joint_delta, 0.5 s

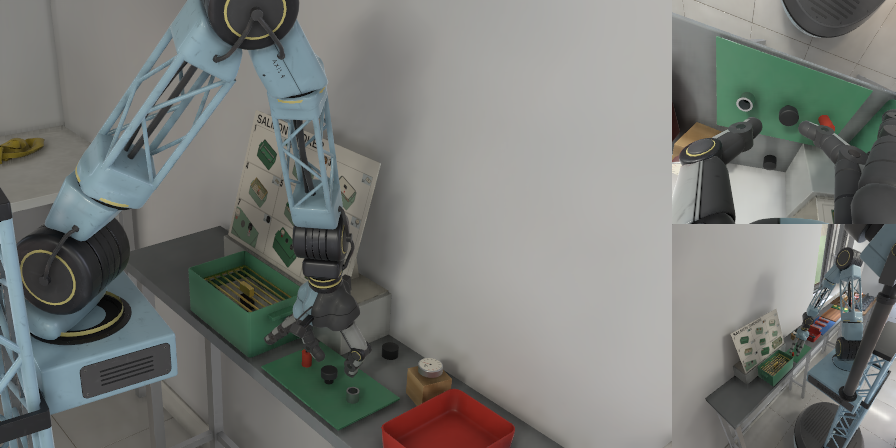R joints 47 30 35 142 -62 11 -67, 489 -79 70, 16 9 -98, -37 93 2, 49, tips 0 -42 176, 30 124 158, 0 30 177, -30 124 158. Torso joints 561. Camera -201 -1145 929, 49 76 -42, 85 -53 3

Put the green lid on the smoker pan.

R374513373498415440597491t500509500i500502499m500499501r500501498
